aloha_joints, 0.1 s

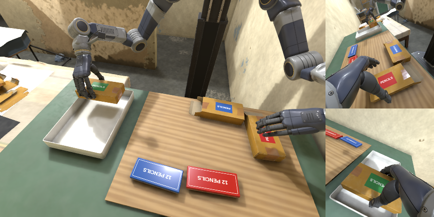R joints 76 39 -38 81 61 -87 -24, 459 -449 98, 2 33 -94, 100 2 3, 87, tips 15 -4 125, 21 98 126, 4 98 125, -13 97 122, -28 103 103. L joints 27 58 -26 48 63 -115 -75, 519 242 113, -29 -2 -96, -7 100 0, 96, tips 15 12 123, 21 -106 124, 4 -106 126, -13 -107 122, -28 -101 104. Torso joints 580. Base. Camera 919 -87 547, -67 -12 -74, -20 98 3
[0.475, 1.019, -0.458, 0.830, 1.100, -2.010, -1.304, 1.00, 0.015, 0.012, 0.123, 0.021, -0.106, 0.124, 0.004, -0.106, 0.126, -0.013, -0.107, 0.122, -0.028, -0.101, 0.104, 1.326, 0.682, -0.660, 1.415, 1.061, -1.521, -0.420, 0.91, 0.015, -0.004, 0.125, 0.021, 0.098, 0.126, 0.004, 0.098, 0.125, -0.013, 0.097, 0.122, -0.028, 0.103, 0.103, 0.580, 0.000, 0.000, 0.000]

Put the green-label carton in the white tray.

[0.475, 1.019, -0.458, 0.829, 1.100, -2.009, -1.304, 1.00, 0.015, 0.012, 0.123, 0.021, -0.106, 0.124, 0.004, -0.106, 0.126, -0.013, -0.107, 0.122, -0.028, -0.104, 0.102, 1.332, 0.625, -0.669, 1.393, 1.034, -1.478, -0.476, 0.75, 0.016, 0.011, 0.127, 0.020, 0.088, 0.127, 0.005, 0.095, 0.126, -0.013, 0.096, 0.122, -0.028, 0.103, 0.103, 0.580, 0.000, 0.000, 0.000]
